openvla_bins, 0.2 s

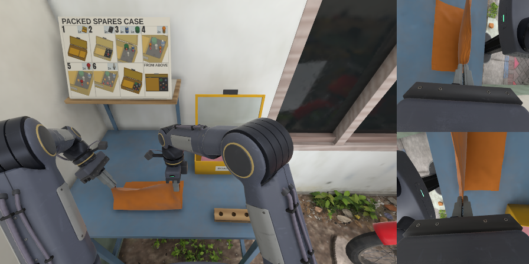R -84 212 640, 0 89 46, 0 -46 89, 2. L -329 198 637, 48 78 40, 0 45 -89, 2. Base. Head 0 41. Camera 697, 0 -75 -66

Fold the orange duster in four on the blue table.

128 125 140 118 127 129 0 128 126 142 118 128 128 13 128 128 128 128 128
